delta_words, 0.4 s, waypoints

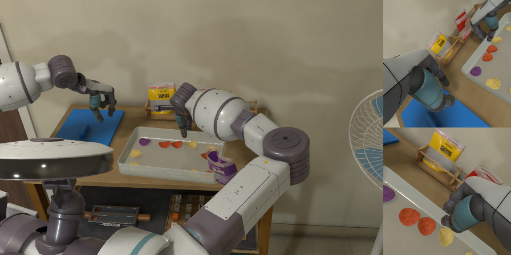R -62 899 1243, 1 100 0, 4 0 100, 0, tips 23 51 153, 31 69 154, 6 67 153. L -352 793 1222, 0 100 0, -60 0 -80, 13, tips 22 -35 153, 23 -82 155, 8 -55 93. Camera 947, -2 58 82, 100 4 0

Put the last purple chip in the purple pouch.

R left 2 away 33 ccw 11t500525489i498482492m500496498 L right 0 tipaway 0t500500500i500501499m500500500
